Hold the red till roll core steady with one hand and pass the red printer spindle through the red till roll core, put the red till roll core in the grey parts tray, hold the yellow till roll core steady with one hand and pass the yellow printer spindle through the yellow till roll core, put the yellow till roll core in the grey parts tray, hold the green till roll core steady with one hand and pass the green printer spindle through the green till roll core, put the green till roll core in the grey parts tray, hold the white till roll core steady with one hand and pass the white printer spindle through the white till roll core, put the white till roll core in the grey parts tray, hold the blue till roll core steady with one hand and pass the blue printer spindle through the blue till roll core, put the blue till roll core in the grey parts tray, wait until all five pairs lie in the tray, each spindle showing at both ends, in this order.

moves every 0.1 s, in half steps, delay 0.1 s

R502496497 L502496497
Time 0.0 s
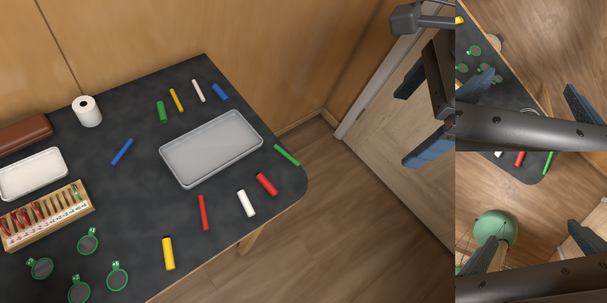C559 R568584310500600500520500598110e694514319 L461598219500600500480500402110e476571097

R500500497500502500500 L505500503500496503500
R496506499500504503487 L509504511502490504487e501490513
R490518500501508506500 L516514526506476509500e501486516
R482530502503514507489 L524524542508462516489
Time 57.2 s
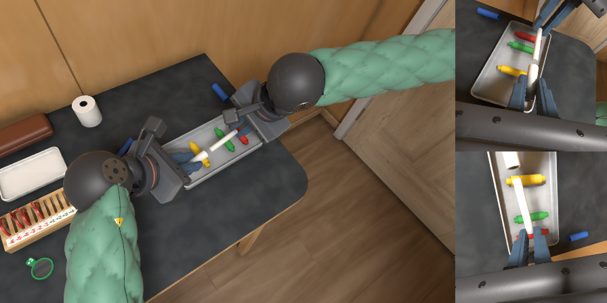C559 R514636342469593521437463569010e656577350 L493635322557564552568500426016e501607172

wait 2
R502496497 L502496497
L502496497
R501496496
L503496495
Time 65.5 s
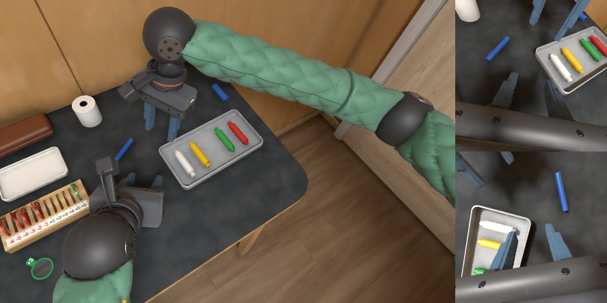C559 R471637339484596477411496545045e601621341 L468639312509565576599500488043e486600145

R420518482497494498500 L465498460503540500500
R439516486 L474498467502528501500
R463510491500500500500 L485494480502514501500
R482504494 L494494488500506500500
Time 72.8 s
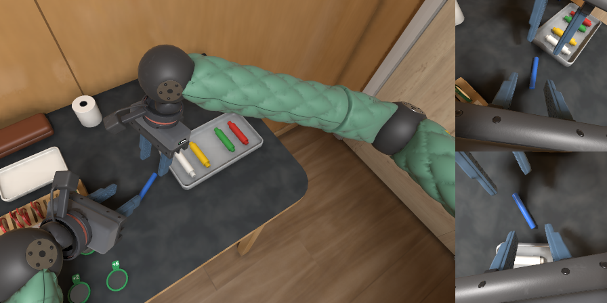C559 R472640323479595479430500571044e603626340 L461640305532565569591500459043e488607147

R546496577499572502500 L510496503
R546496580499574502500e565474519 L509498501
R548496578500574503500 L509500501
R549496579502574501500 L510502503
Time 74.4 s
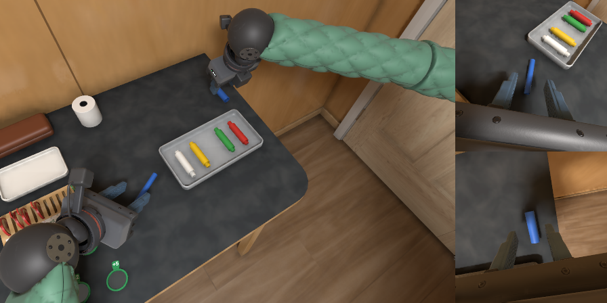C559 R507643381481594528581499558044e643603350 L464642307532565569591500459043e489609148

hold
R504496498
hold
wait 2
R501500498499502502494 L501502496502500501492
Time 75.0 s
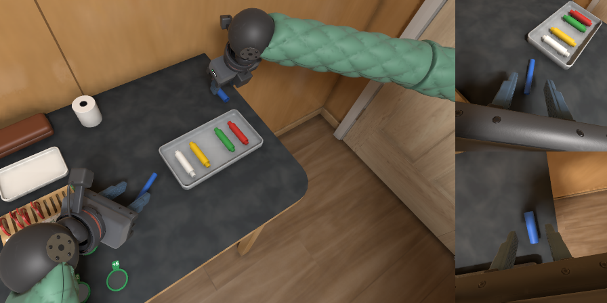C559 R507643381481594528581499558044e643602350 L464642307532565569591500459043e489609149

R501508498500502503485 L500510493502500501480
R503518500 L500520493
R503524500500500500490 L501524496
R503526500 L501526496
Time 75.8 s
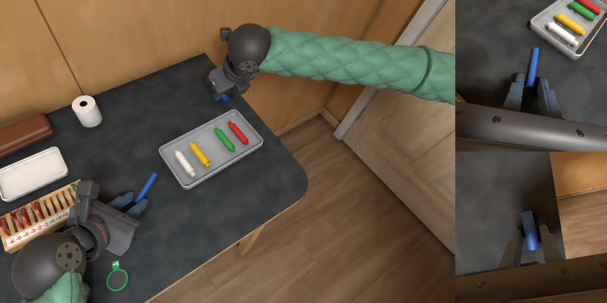C559 R507651381480594528582500558028e644604350 L464651306532564570591500459023e490614148

hold
hold
R503496500502500501472 L502496497502500501477
hold
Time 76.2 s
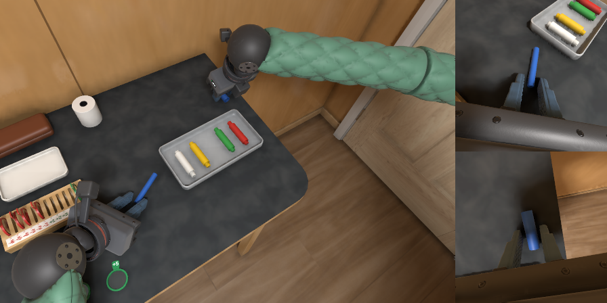C559 R507652381480594528582500558028e644604350 L464651306531564570591500459023e490614148

hold
hold
hold
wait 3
R502484497 L501484498
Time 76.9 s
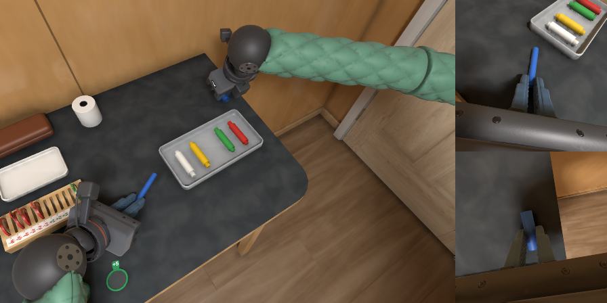C559 R507652381480594528582500558016e644604350 L464651306531564570591501459010e490614148

R502470497 L502470497
R503448495500498500500 L504448498
R504434491501494498500 L505436496500502500500
R505434476502482497500 L512434496500508500500
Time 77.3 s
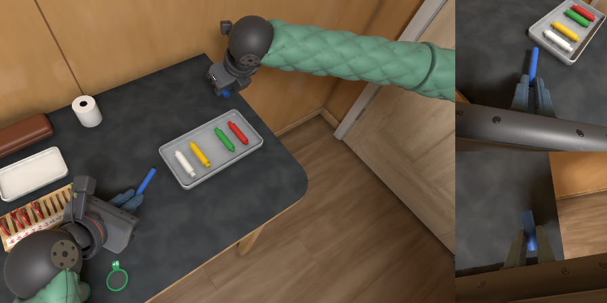C559 R507644380480594528581500559016e644602350 L464644306531564570591501459010e489611147

R507450456505466493500 L520446497500516500500
R509468433510448490500 L530466496500524500500
R509484411513434489500 L537482497500530500500
R513494396517426490500 L544494497500534500500
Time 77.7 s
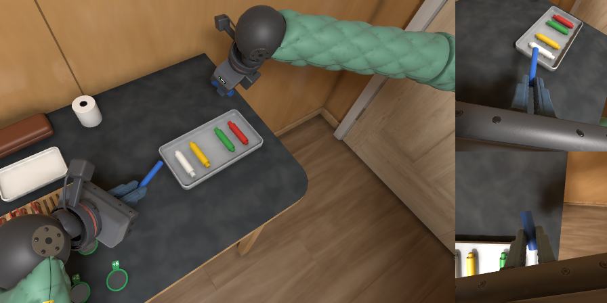C559 R508636369477594527560492580016e646597351 L469635306540564565585501447010e489606149

R514496387519420491500 L548496495500534500500
R515496386518420496500 L546496494498534499500
R516496381520420499500 L548496495498536499500
R517496382520422502500 L548496495500536500500
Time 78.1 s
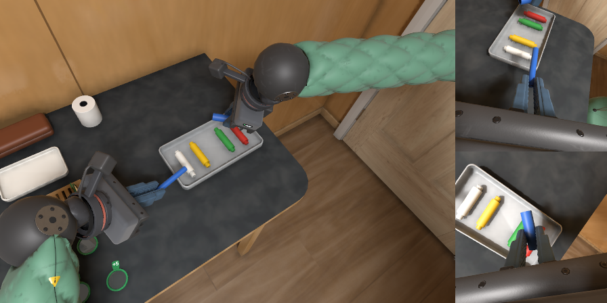C559 R510636346467591524507477597016e653585351 L478634305556564553568500427010e492607156

R518498388518426503500 L546498494500532500500
R516496406512442504500 L539496493500526500500
R514496422509456504500 L532496496500520500500
R508496447505474503500 L520498497500510500500
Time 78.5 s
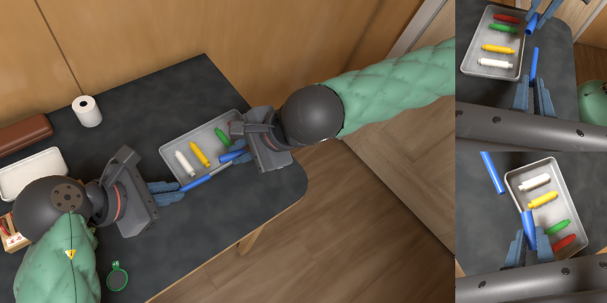C559 R513636325455588517463465586016e658571350 L487634305566564539551500414010e496606164

R506498467502488501500 L514498498500504500500
R503498485
R502496494
L502496497
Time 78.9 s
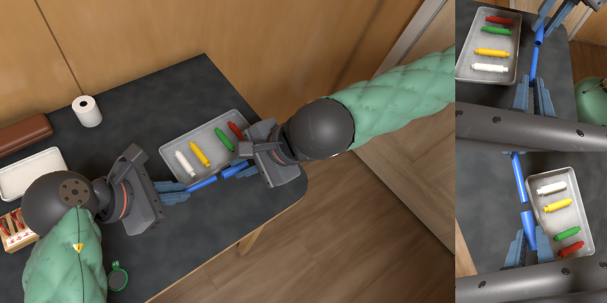C559 R514636319453587514455463582016e659569350 L489635305567564537548500412010e497606165

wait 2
L504496498
L508496499500502500500
R503496500 L513496502501502498500
L517496504
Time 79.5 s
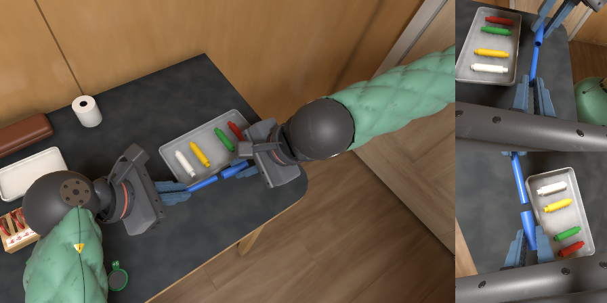C559 R514636319453587514456463582016e659569350 L490634305567564537548500412010e497606165

L517496504
L518496506
L520496507
L523496506
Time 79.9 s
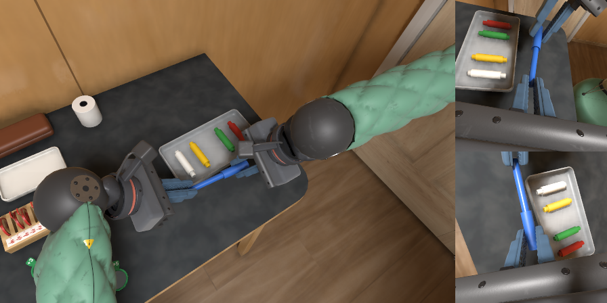C559 R514636319453587514456463582016e659569349 L493634306568563537547500412010e497607166

L527496510
L532496513
L536496515
L539496518
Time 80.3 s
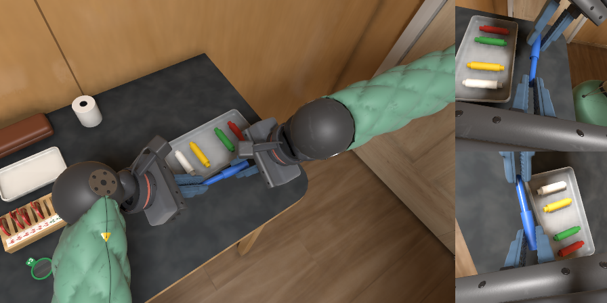C559 R514636319453587514456463582016e659569349 L498634309568563537547500412010e498607167

L536496515
L528496512
L520496507500500500500
L513496502
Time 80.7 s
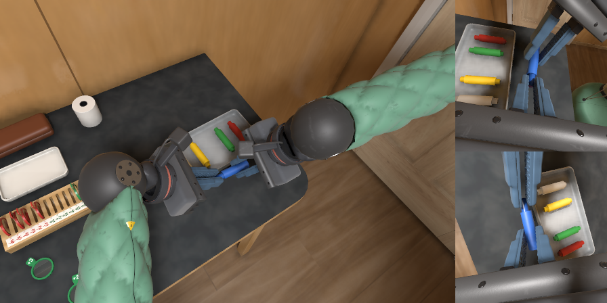C559 R514636319453587514456463582016e659569350 L505635313568563537547500412010e500608170

hold
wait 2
L504496498500500500515
L504496498500500500512
hold
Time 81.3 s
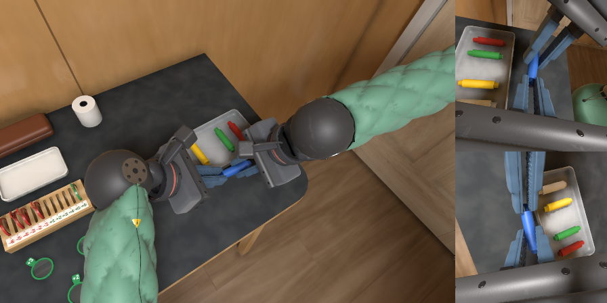C559 R514636319453587514455463582016e659569350 L506634314568564537547500412010e500608170

hold
hold
hold
L498496496
R502496497497500498500 L493496493
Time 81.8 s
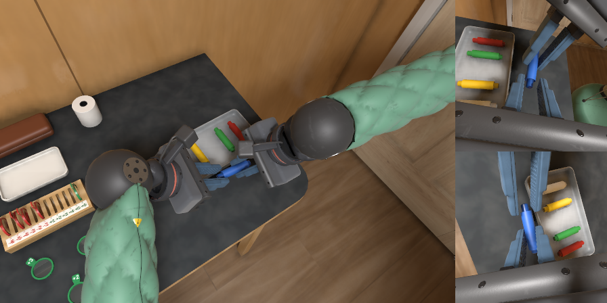C559 R514636319453587514456463582016e659569350 L506635314568563536547500412022e500608170

R501496498486500492500 L484496488
R500496500470500484500 L476496483
R500496500461504479500 L474496481500500500510
R498498503459510478500 L478498482
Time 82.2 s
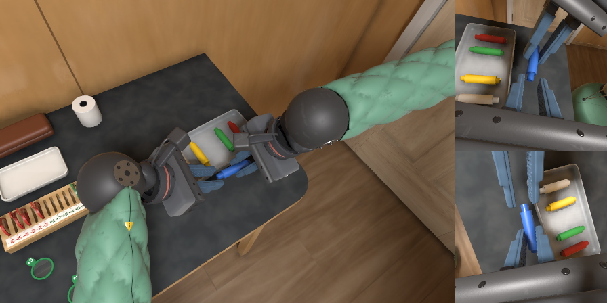C559 R514636319459591504454475585016e658571350 L503634312568563537547500412022e500608169

R494500508469524485500 L487496481500500500522
R491504513485540494500 L489496480
R486506520496558499500 L489496477
R483508527500570500500 L487496474
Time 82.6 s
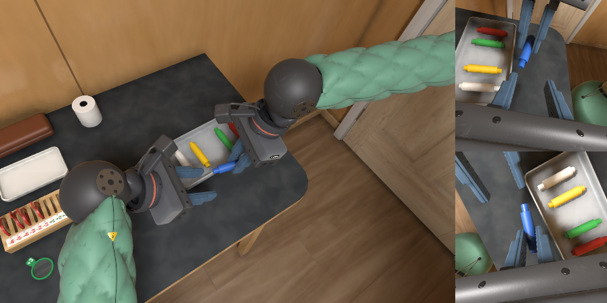C559 R512637321467594489468500595016e654581351 L499635309568563537547500412044e498608166

R481510533502578501500 L485496472
R479512537502582501500 L486496475
R480510535502580501500e449592496 L485496477
R481508533503582500500e443596494 L484498474
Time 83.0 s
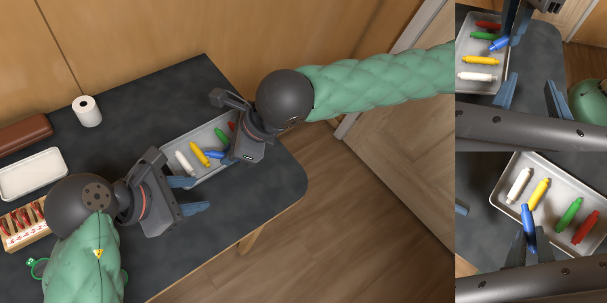C559 R508640328466594508523500597016e650592351 L496634303568563537547500412044e495609162

R484506530503574500500 L487494474
R485504528503566500500 L487488474
R488508524503552500500 L484480474
R491514516502534501500 L484470474
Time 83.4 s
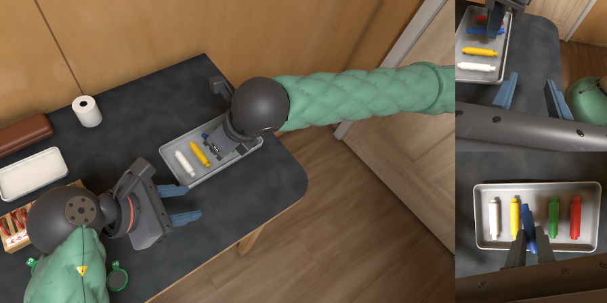C559 R504642335476594524571500571016e639607350 L492634299568563537547500412044e493609157

R496520509502518501500 L487460474
R499524504 L489450475
R500522500 L489452477
R501518498 L489456480
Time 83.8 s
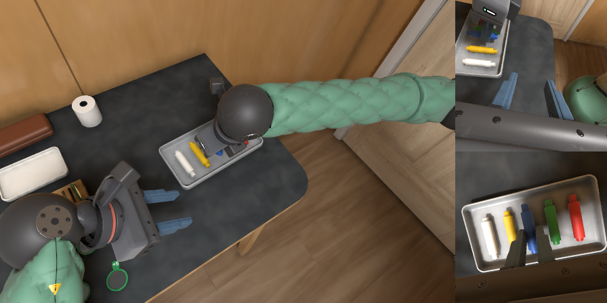C559 R502647338480594529582499558016e636612348 L488627293568563537548500412044e490606153

R503512500 L493468485
R501506498 L495478489
R501500498500500500514 L499486494
R501496498500500500506
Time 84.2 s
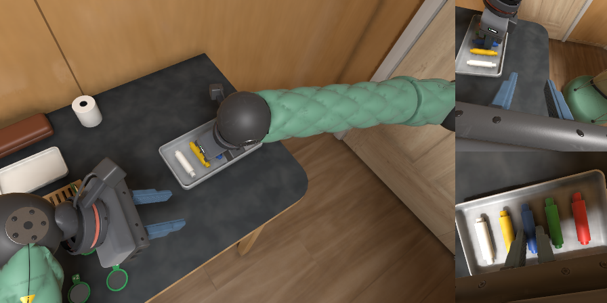C559 R502650338480594529581499558016e636613348 L487620291568563536547500412044e489603151

L502496497
hold
R502496497
hold
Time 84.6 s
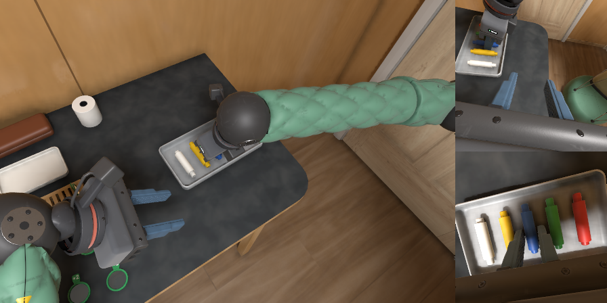C559 R502650338480594529581499558022e636613348 L486619290568563536547500412044e489602151

hold
hold
R501488498
R501476498500500500503
R504458498
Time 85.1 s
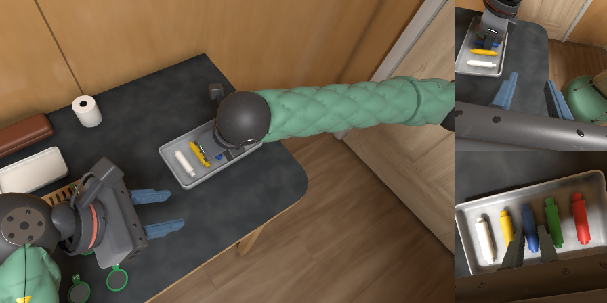C559 R502649338480594529581499558022e636613348 L486619291568563536547500412044e489602151

R508444496500500500512
R524428490
R542418483500500500510
R566422473
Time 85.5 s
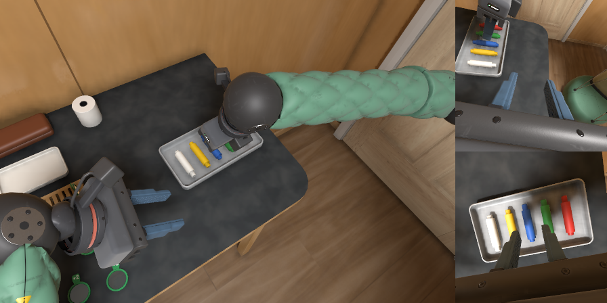C559 R505637337480594529581499558043e636609349 L486620291568563536547500412044e489602151

R582428467
R584444469
R577460471 L501496498
R555480478
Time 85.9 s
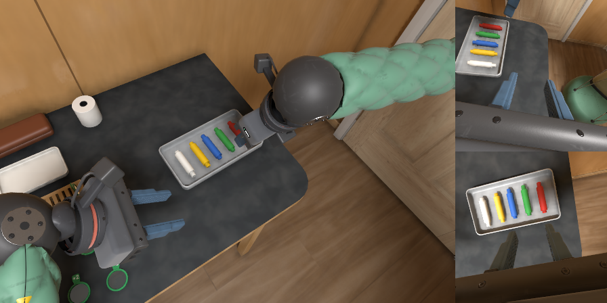C559 R521624331480594529581499558044e651587351 L486619290568563537547500412044e489602151

R535492485
R516498492
R507498497 L501498498
hold
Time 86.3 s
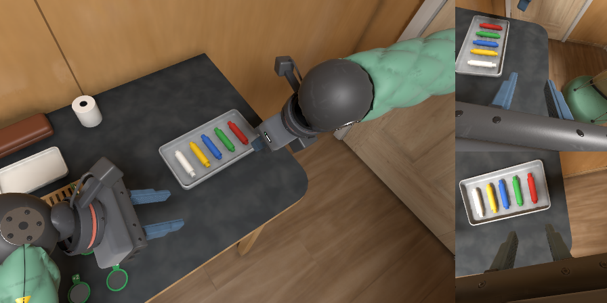C559 R527623328480594529581499558044e659569349 L486619291568563537547500412044e489602151

hold
hold
L502496497
R501496498
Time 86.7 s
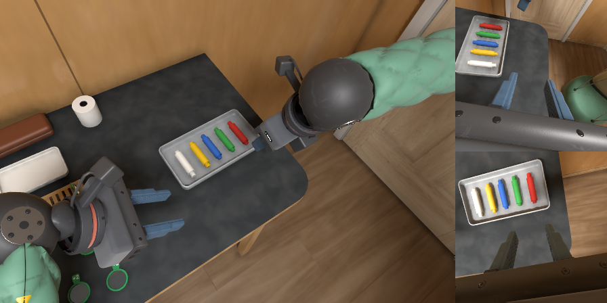C559 R528623328480594529582499558044e659569349 L486619291568563536547500412044e489602151

hold
hold
hold
hold
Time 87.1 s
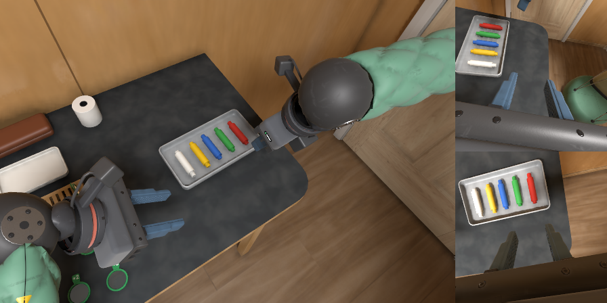C559 R527623329480594529581499558044e659569349 L486619291568563536547500412044e489602151

hold
L502496497
hold
hold
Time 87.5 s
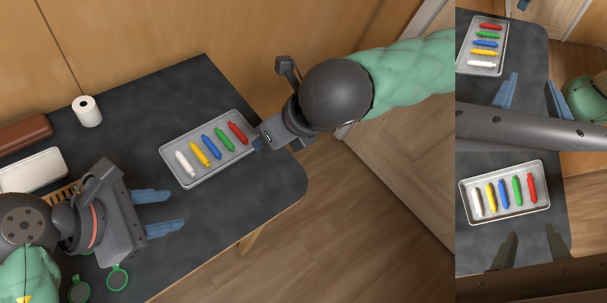C559 R527623328480594529581499558044e659569349 L486619291568563536547500412044e489602151

hold
hold
hold
hold
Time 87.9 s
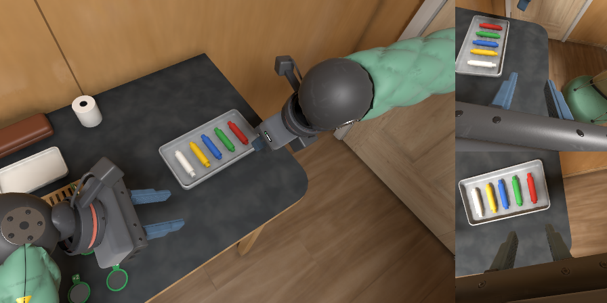C559 R527623328480594529581499558044e659569349 L486619291568563537547500412044e489602151

done
